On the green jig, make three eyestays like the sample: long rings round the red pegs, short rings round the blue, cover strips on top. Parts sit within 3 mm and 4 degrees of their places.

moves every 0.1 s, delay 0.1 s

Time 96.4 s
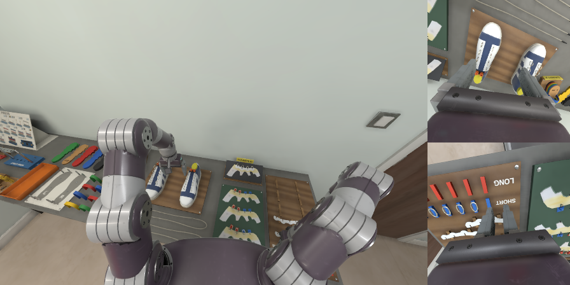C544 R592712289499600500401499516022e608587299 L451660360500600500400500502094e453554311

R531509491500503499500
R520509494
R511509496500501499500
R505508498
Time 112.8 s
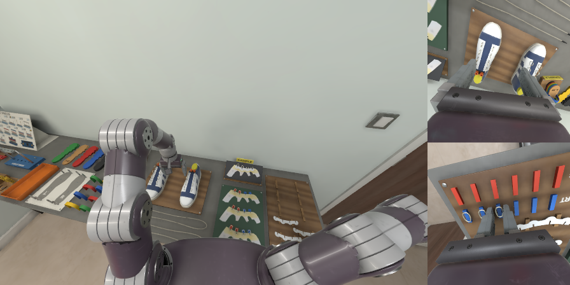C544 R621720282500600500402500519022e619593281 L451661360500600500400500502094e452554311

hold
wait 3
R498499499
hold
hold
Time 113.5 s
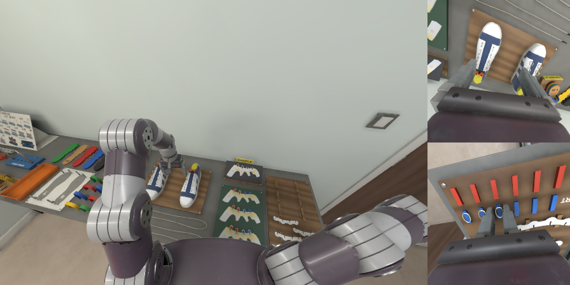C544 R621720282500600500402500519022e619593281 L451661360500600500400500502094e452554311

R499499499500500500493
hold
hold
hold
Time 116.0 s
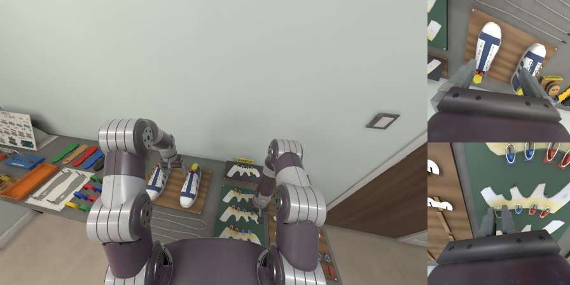C544 R557714331501600500400501498017e557587328 L451661359500600500400500502094e453554310

R493508506
R498508502
R500507500500499500500
R500506499
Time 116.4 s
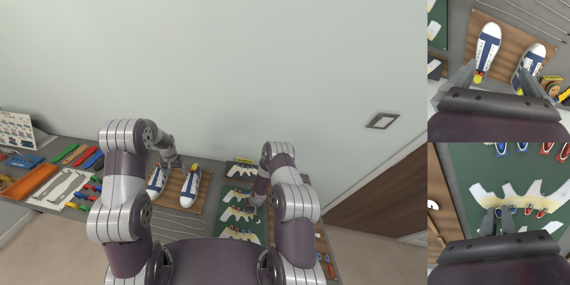C544 R555718332500600500400500498017e555591330 L451661359500600500400500502094e453554311

R500504499
R500503499
hold
hold
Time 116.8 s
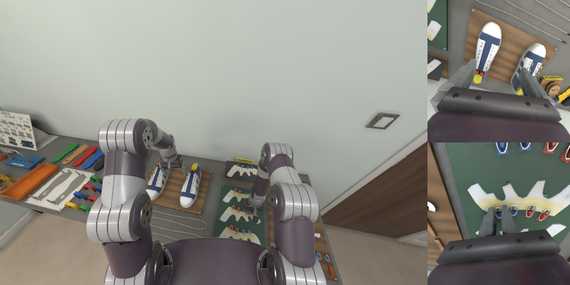C544 R555720332500600500400500497017e555592331 L451661359500600500400500502094e453554311

hold
hold
R500499499500500500505
hold
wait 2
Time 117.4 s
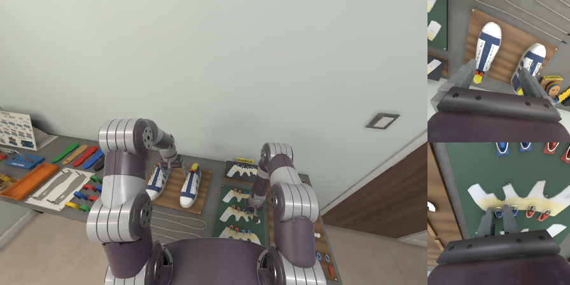C544 R555720332500600500400500497022e555592331 L451661359500600500400500502094e453554311

hold
R500494499
R500488499
R504485496
R509484493500501500500
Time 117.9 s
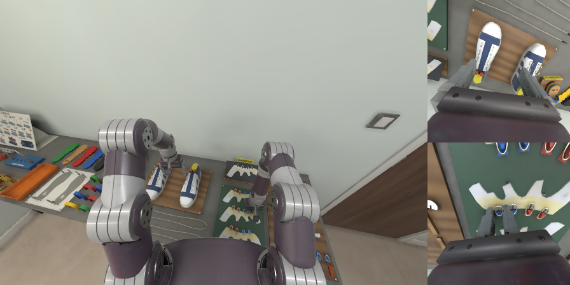C544 R556717332500600500400500497022e556588329 L451661359500600500400500502094e453554310

R518486486500502500500
R528489479500503500500
R536494474500503500500
R540497471500503500500
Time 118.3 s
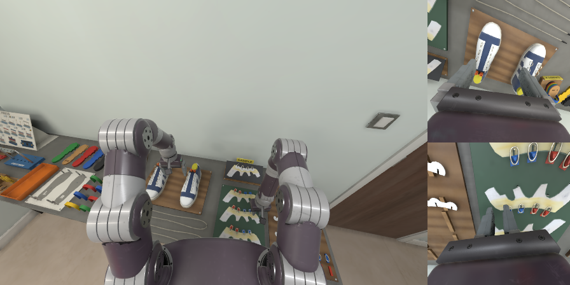C544 R565711326500600500400500501022e568584325 L451661359500600500400500502094e453554311

R542499469500504500500
R542500469500504500500
R542500469500503499500
R542499469499504499500
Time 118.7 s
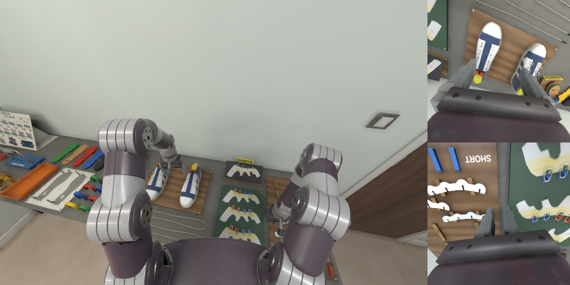C544 R586711311499600501400499506022e589584314 L451661359500600500400500502094e453554311

R542499469499504499500
R542500470500504499500
R542501470500504499500
R543501470499503499500
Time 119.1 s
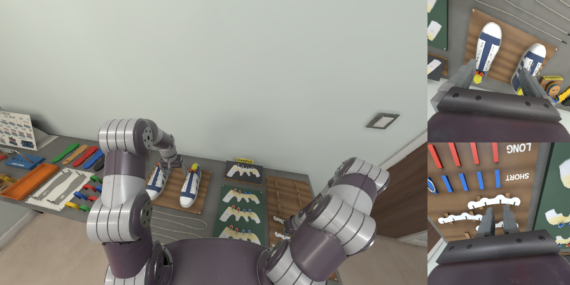C544 R602711299499600501401499512022e606584297 L451661360500600500400500502094e453554311

R543502470499504499500
R542505470499504499500
R538507473500503499500
R531508478500503499500
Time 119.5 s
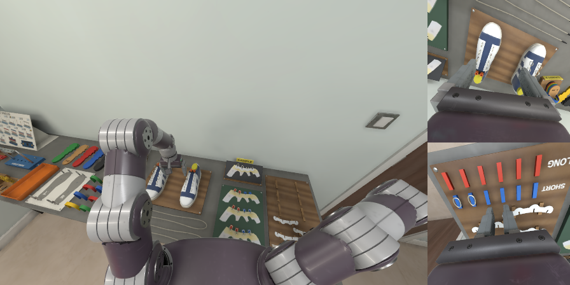C544 R621713286500600500401500517022e616586282 L451661360500600500400500502094e452554311

R522509484
R515509490
R508508495
R502507498500501500500
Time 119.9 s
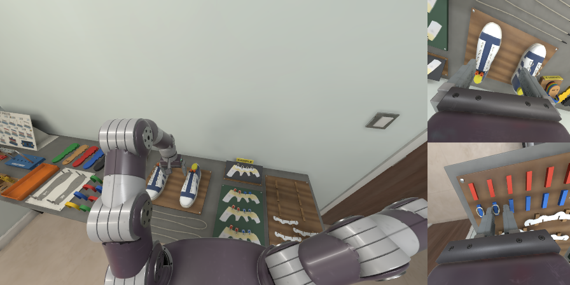C544 R629717280500600500402500519022e619591277 L451661360500600500400500502094e452554311

R500506500
R500504500
R500502499
R499500499
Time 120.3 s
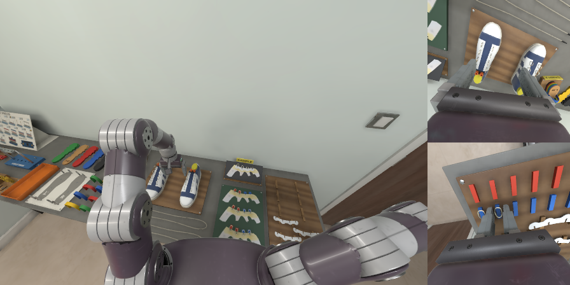C544 R630720280500600500402500520022e620593277 L451661360500600500400500502094e452554311

hold
hold
R499499499500500500493
hold
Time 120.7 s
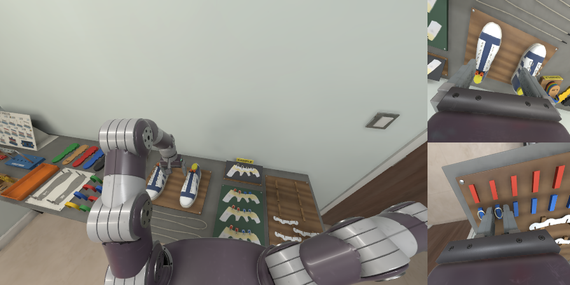C544 R630720280500600500402500520017e620593277 L451661360500600500400500502094e453554311

hold
hold
R499496499
R499491499
R497486501
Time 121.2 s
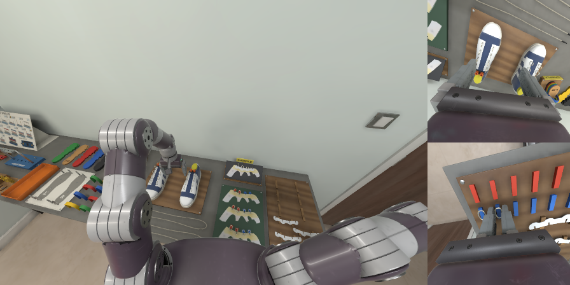C544 R630719280500600500402500520017e619592277 L451661360500600500400500502094e452554311

R494482505
R488482511
R480485519500499500500
R472490526e477491524 Le500499500
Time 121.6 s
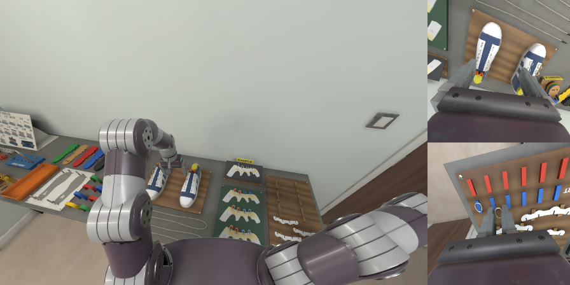C544 R625712286500600500402500519017e615585282 L451661360500600500400500502094e452554311

R467495532500499500500e470496528 Le500499500
R464498534500498500500e468499531 Le500499500
R464499535e468500531 Le500499500
R465499535500498500500e466500530 Le500499500
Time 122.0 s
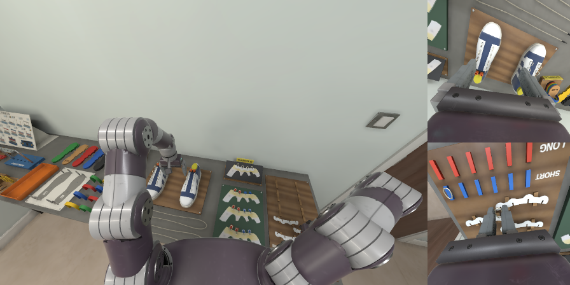C544 R610710300500600500402500518017e603583295 L451661360500600500400500502094e453554311

R466498536e464500528 Le500499500
R466498537500498500500e465501528
R466499537e464501526
R466499537500499500500e462502521 Le500500500
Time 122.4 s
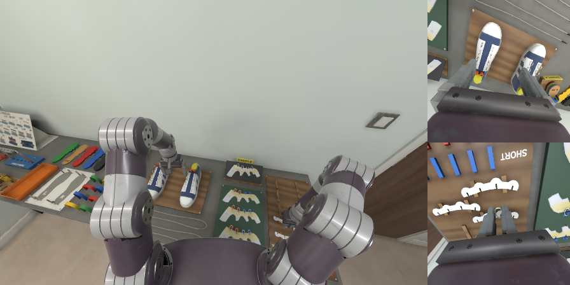C544 R594710316500600500401500515017e589584309 L451661359500600500400500502094e453554311

R466498537500498500500e461503517 Le500499500
R466498538500498500500e463503518
R464499537500498500500e467504519
R464500536e468505517 Le500501500
